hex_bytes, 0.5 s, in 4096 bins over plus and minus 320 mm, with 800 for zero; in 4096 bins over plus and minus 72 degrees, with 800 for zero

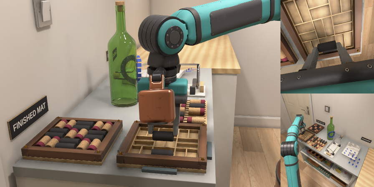R 45 328 713, 0 100 0, 98 0 -19, 49. Camera 405, -1 32 95, 100 3 0

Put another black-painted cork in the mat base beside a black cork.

7FF7FB87B800800800A50
